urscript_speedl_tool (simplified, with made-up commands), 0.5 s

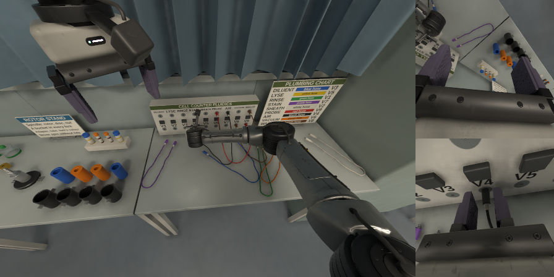R -68 531 562, -8 49 87, 100 0 9, 27. L -144 128 207, 0 100 0, -76 0 -65, 94. Base. Camera 605, 0 74 67, 100 0 0

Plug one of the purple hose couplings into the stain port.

right: speedl(in_tool([-0.038, -0.121, -0.117, -0.24, 0.00, 0.14]), a=5)
right: rq_move(181)
left: speedl(in_tool([0.000, 0.000, 0.000, 0.00, 0.00, 0.00]), a=5)
left: rq_move(0)
set_base([0.000, 0.000, 0.000])
